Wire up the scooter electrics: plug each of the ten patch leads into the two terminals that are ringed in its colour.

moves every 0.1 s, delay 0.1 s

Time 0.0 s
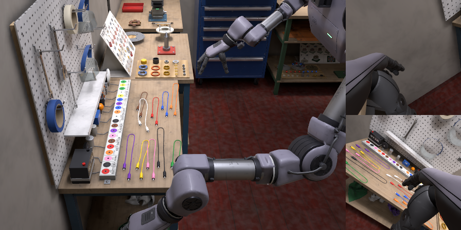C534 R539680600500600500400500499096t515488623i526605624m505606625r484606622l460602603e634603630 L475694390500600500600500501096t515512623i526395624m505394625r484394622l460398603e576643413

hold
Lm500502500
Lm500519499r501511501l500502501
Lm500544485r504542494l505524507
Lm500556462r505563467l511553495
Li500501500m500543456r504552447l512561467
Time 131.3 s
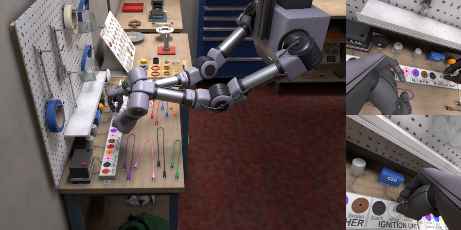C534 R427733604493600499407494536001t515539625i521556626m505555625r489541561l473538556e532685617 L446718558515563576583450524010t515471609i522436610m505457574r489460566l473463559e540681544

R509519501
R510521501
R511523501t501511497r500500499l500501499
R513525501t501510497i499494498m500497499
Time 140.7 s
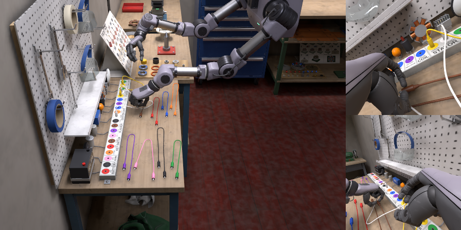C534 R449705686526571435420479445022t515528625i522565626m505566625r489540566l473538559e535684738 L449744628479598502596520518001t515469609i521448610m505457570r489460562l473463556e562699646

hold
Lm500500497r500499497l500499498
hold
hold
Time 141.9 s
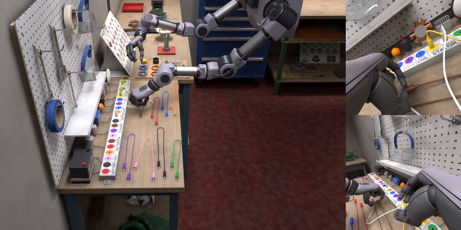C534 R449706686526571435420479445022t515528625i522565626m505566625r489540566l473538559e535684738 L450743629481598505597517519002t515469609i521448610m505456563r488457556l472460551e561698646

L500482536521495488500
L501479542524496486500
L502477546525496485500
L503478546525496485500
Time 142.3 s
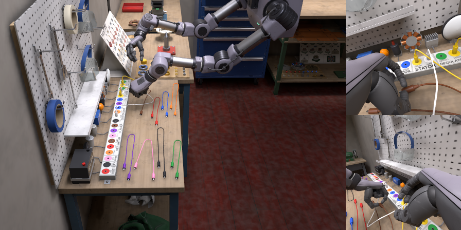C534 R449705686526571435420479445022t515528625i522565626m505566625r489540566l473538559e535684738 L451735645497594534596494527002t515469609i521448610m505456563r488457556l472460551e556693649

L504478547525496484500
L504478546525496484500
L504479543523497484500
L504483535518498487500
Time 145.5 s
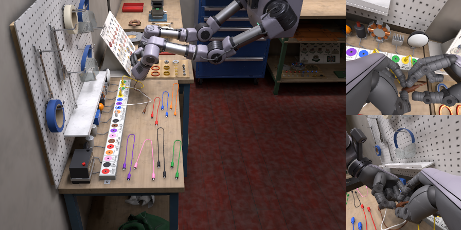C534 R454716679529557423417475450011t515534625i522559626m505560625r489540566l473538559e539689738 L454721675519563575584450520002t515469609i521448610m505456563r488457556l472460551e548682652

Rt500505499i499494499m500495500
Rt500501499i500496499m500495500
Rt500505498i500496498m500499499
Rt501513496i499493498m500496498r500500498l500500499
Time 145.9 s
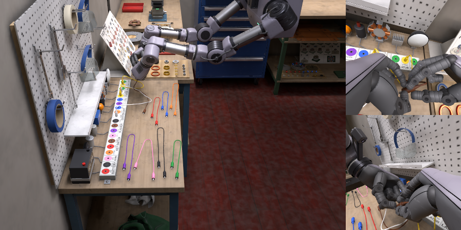C534 R454716679529557424417475450006t515535624i521556626m505556626r489540566l473538559e539689738 L454721675519563575584450520002t515469609i521448610m505456563r488457556l472460551e548682653

Rt502517495i499492498m500495497r500500497l500500497
hold
Ri499492497m500494497r500500497
Rt503515495m500493497r500500497l500500498 Lt501498500i500501501m500500501r500500501
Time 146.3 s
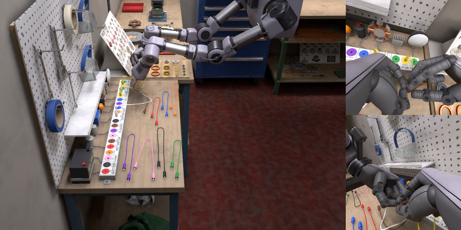C534 R454716679529557424417476450003t514538624i521555626m505557625r489540563l473538557e539689738 L454721675519563575584450520000t516463607i521453607m505456563r488457556l472460551e548682652

Rt503514495l500500498 Lm500500502r500501502l500500501
Rr500500497l500500498 Lt501497500i500502500m500500503l500501502
Rm500494497l500501498 Li500503499r500501502
Rt503517494i499492497m500493497r500501497l500501498 Lm500500502l500501502
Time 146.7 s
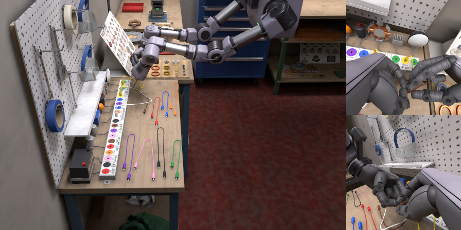C534 R454716679529557424417476450003t515537624i521555626m505556625r489540560l473538554e539689738 L454721675519563575584450520000t516463607i521453608m505456565r488458558l472461552e548682652

Rt503519493i499491496m500492496l500501498 Lt500498500i500502499r500500501l500500501
Rt503520492i499490496r500501498l500501498 Lt500499500i500501500m500501501r500500501l500500501
Rr500501499 L501501500t500502501i501494501m500501503r500501503l500500503
Rt503518493i499491496r500501499 Lt500506501i501486502m500500506r500501505l500501505
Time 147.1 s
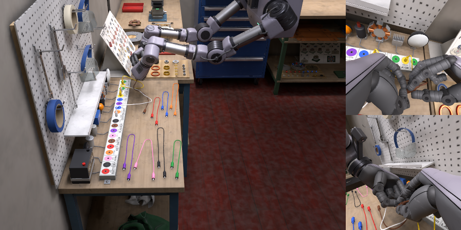C534 R454716679529557424417476450003t515538624i521555625m505556625r488541557l472539552e539689738 L454720675519563576584450520000t515463607i521452608m505456567r488459559l473461554e548682652

Rt503520492i499490496m500491496r500501499l500501499 L501502499t500508501i502484501m500500506r500501506
Rt503514495i499493497m500494497r500501499 L500501497t500509502m500500505r500501505l500501503
L500499493t500505500
L501496489t500502500l500500501
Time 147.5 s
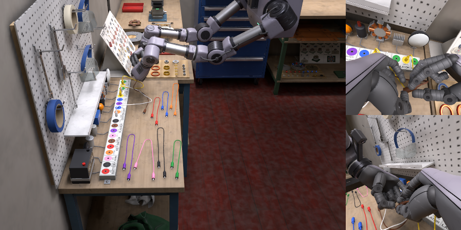C534 R454716679529557424417475450003t515538624i521555625m505557625r488542556l472540551e539689738 L455721674520563576584450520009t516471609i522437609m505457573r489460566l473462559e548682652

L502495485
R500496500 L508495481501499499500t500499500
R500485499 L517493477502499499500
R500474499 L528492474502499500500
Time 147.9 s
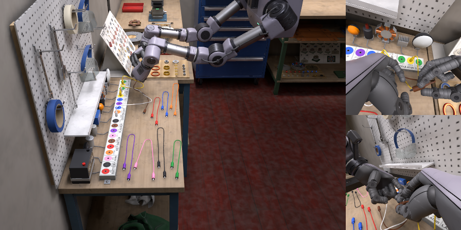C534 R454714679529557424417476450003t515538624i521555625m505557625r488543556l472540551e540689738 L458718666519562576584449520010t516472608i522436609m505457574r489460566l473462559e550686648

R500465498 L538491472502499500500
R499460498 L545491470502499500500
R499459497t501514495i499491497m500493497 L547490470
R500458497i499492497m500494497 L546490471
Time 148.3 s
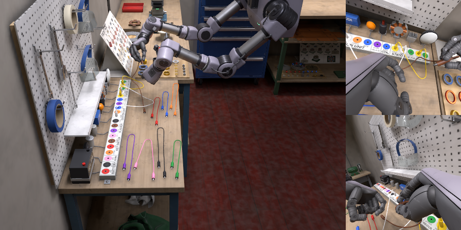C534 R454700679529557424417476450003t515538624i521555625m505557625r488543556l472540551e539689737 L472715656517560578584450521010t516471608i522436609m505457574r489460566l473462559e559696643

R501460497 L542490475499501499500
R500462497i499491497m500493497 L535492480498502499500
R500462496i499492497 L525494486499503499500
R500463496 L514497491
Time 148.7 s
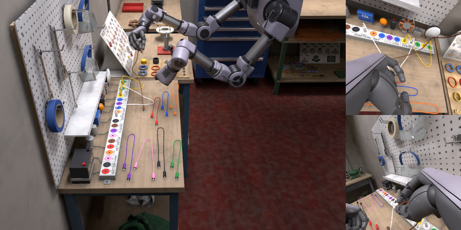C534 R454684677529557424417476450003t515538624i521555626m505557625r488543556l472540551e538686735 L489711646518562576584450521010t516471608i522436609m505457574r489460566l473462559e571705635

R501463496 L505498496500501499500
R501463497
R501463496
R500465496
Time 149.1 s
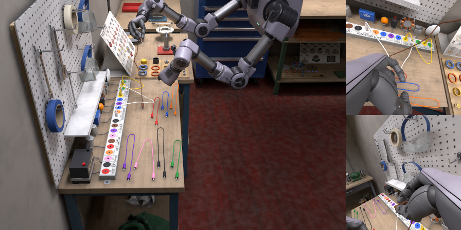C534 R454667676529557424417476450003t515538624i521555626m505557625r488543556l472540551e534680732 L491711645520562576584449520010t516471608i522436609m505457574r489460566l473462559e573706632

R501465495
R501468495 L500500500
R502469494
R501471494
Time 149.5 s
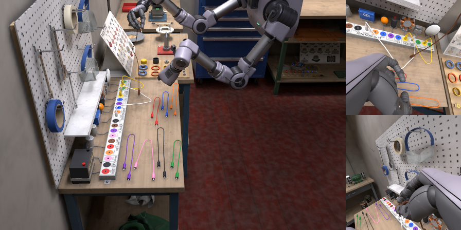C534 R455655674529557424417475450003t515538624i521555626m505557625r488543556l472540551e531675731 L491711645520562576584449520010t516471608i522436609m505457574r489460566l473462559e573706632

R501471493
R501472493
R502471493
R502473494
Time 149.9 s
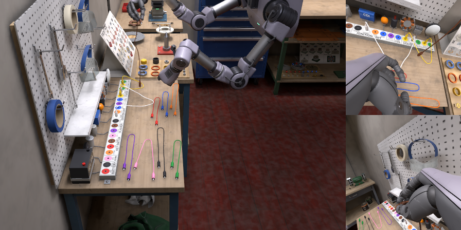C534 R455641671529557424417476450003t515538624i521555626m505557625r488543556l472540551e528667728 L491711645520562576584449520010t516471608i522436609m505457574r489460566l473462559e573706632

R501476495
R501480496
R501487498
R500493499
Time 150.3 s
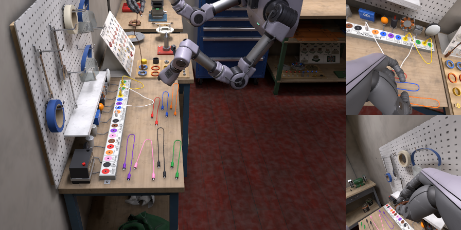C534 R456633669529557424417475450003t515538624i521555626m505557625r488543556l472540551e526661726 L491711645520562576584449520010t516471608i522436609m505457574r489460566l473462559e573706632

R500497499
hold
hold
hold
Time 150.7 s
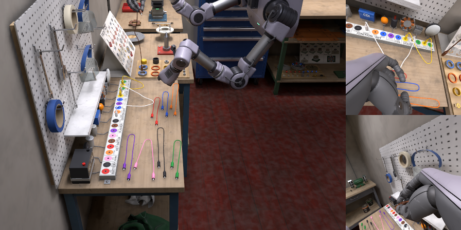C534 R456632669529557424417476450003t515538624i521555626m505557625r488543556l472540551e526661726 L491711645520562576584449520010t516471608i522436609m505457574r489460566l473462559e573706632

hold
hold
hold
hold
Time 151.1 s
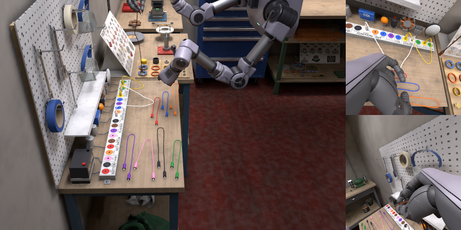C534 R456632669529557423417475450003t515538624i521555626m505557625r488543556l472540551e526661726 L491711645520562576584449520010t516471608i522436609m505457574r489460566l473462559e573706632

hold
hold
hold
hold
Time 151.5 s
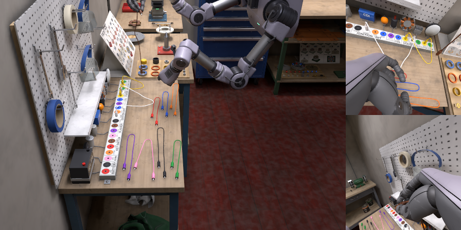C534 R456632669529557423417475450003t515538624i521555626m505557625r488543556l472540551e526661726 L491711645520562576584449520010t516471608i522436609m505457574r489460566l473462559e573706632

hold
hold
Rt502513496m500493496
hold
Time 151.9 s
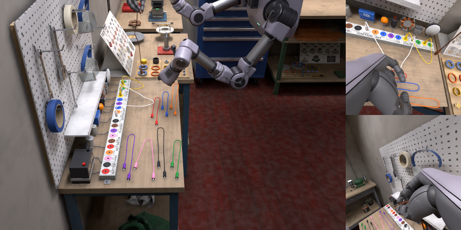C534 R456632669529557423417475450003t515538624i521555626m505557625r488543556l472540551e526661726 L491711645520562576584449520010t516471608i522436609m505457574r489460566l473462559e573706632

hold
hold
hold
hold
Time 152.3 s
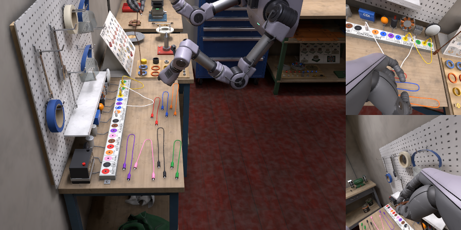C534 R456632669529557423417475450003t515537624i521555625m505556625r488543556l472540551e526661726 L491711645520562576584449520010t516471608i522436609m505457574r489460566l473462559e573706632

hold
hold
hold
hold
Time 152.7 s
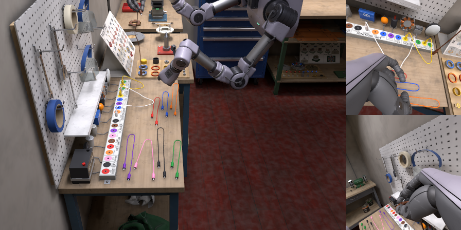C534 R456632669529557423417475450003t515537624i521555625m505556625r488543556l472540551e526661726 L491711645520562576584449520010t516471608i522436609m505457574r489460566l473462559e573706632

hold
hold
hold
hold
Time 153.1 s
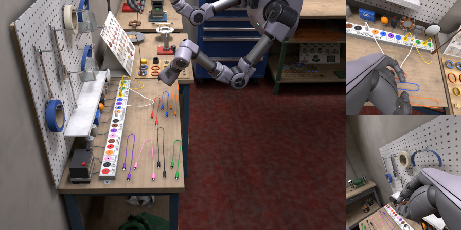C534 R456632669529557423417475450003t515537624i521555625m505556625r488543556l472540551e526661726 L491711645520562576584449520010t516471608i522436609m505457574r489460566l473462559e573706632

hold
hold
hold
hold
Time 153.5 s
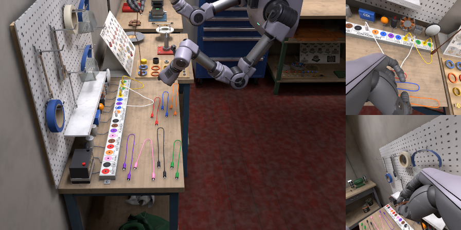C534 R456632669529557423417475450003t515537624i521555625m505556625r488543556l472540551e526661726 L491711645520562576584449520010t516471608i522436609m505457574r489460566l473462559e573706632

hold
hold
hold
hold
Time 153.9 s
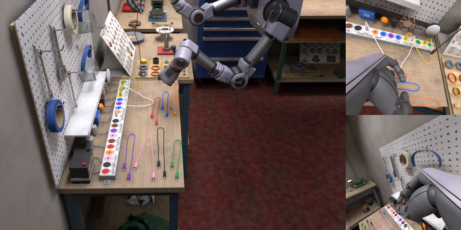C534 R456632669529557423417475450003t515537624i521555625m505556625r488543556l472540551e526661726 L491711645520562576584449520010t516471608i522436609m505457574r489460566l473462559e573706632

hold
R500497500 L489502507506498504500t500504500i500497500
R500495500 L477505515512495508500
R500492500 L465508522519492512500t500503500
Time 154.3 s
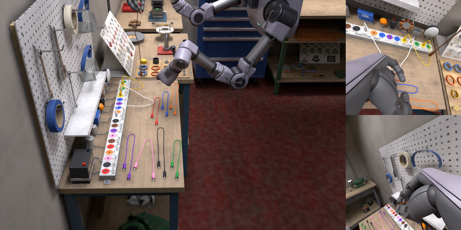C534 R456632669529557423417475450003t515537624i521555625m505556625r488543556l472540551e526661726 L488711647517559579585451518012t516473608i523434609m505457574r489460566l473462559e573706632

R500491500 L458510526523491514500
R500490500 L455512528525490515500
R500490500 L455513529525489515500
R500491501 L456515528524489515500
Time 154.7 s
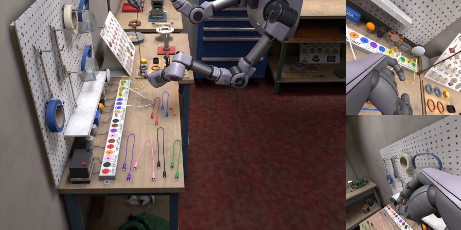C534 R456628669529557424417475450003t515537624i521555625m505556625r488543556l472540551e525658726 L470714658498532595591462515015t516475608i523433609m505457574r489460566l473462559e573707634

R500492501 L460514526521490514500
R499494500 L469512519516492511500
R499496500 L480507512511494507500
R500498500 L490504505
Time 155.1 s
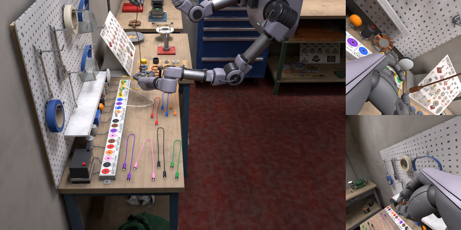C534 R456625669529557424417476450003t515537624i521555625m505556625r488543556l472540551e525656726 L456718668484503599595473516015t516475608i523433609m505457574r489460566l473462559e568704638

Rt501514495m500494497
hold
hold
L498499506t500499500
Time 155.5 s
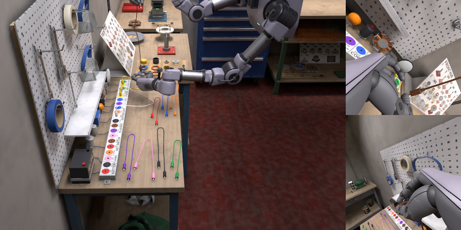C534 R456625669529557424417475450003t515538624i521555625m505557625r488543556l472540551e525656726 L454719668482501598595474518015t516475608i523433609m505457574r489460566l473462559e567703639

L497498513499500499500
L496498518498500499500t500496499i500503499m500500499r500500499l500500499
L497499518498500499500t500499500i500501500m500500501r500499500l500501500
L497500516m500500501r500499500
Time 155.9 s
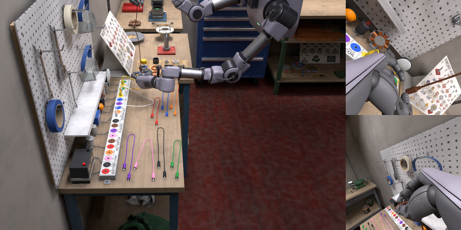C534 R456625669529557424417475450003t515538624i521555625m505557625r488543556l472540551e525656726 L453718674482502598595474518012t516473608i523434609m505457574r489460566l473462559e566702642

L497500514t500498499i500502499m500500499r500500499l500500499
L498500511t500499500i500501500m500500499r500501500l500499500
L499500508i500502500
Li500500501m500500501r500500501l500500501
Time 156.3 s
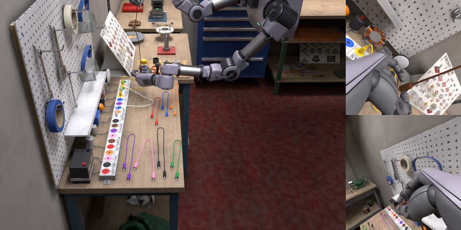C534 R456625669529557424417475450003t515538624i521555625m505557625r488543556l472540551e525656726 L452718679482503598595473518010t516471608i522436609m505457573r489460566l473462559e565702646

Lt500499500i500501500
Lt500500501i500499500
hold
Lt500499500i500501500
L499500500t500495500i500504501
L499501500
Li500505500
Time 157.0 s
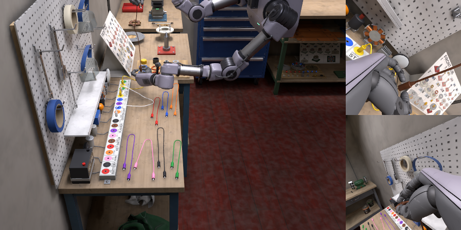C534 R456625669529557423417475450003t515538624i521555625m505557625r488543556l472540551e525656726 L452719679482503598595473518008t516470608i522437609m505457574r489460566l473462560e565701647

Lt500498500i500506500
Lt500498500
Lt500498500i500505500
Lt500500498i500502498r500500499
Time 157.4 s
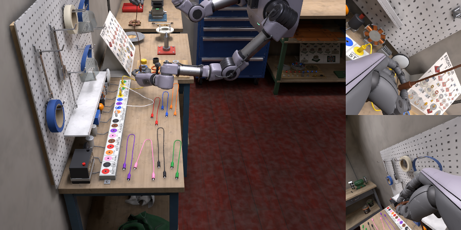C534 R456625669529557423417475450003t515538624i521555625m505557625r488543556l472540551e525656726 L452719679482503598595473518002t515466609i522443610m505457574r489460566l473462560e565701646

Lt501497497i500504496m500500497r500500497l500500498
Lt501495497i500505496
Lm500500497r500500497l500500497
R500502501 L500500498499500500500t501494498i500505498m500500497r500500497
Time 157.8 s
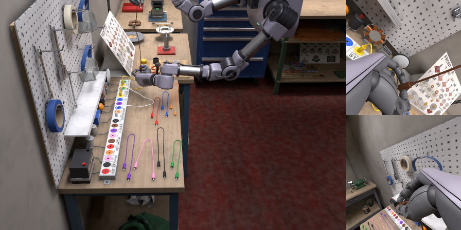C534 R456625669529557423417475450003t515538624i521555625m505557625r488543556l472540551e525656726 L452719679482503598595473518001t516466607i522444608m505456572r489460564l473462558e565701646

R500513505502501500500 L502497492494502499500t501494498m500500497l500500498
R499526511505503500500 L505494484487503497500m500500497r500500497l500500498
R499540516507505500500 L507490475481505496500t501494498i499506498m500500497r500500497l500500498
R498547519508505500500 L508490469477505495500
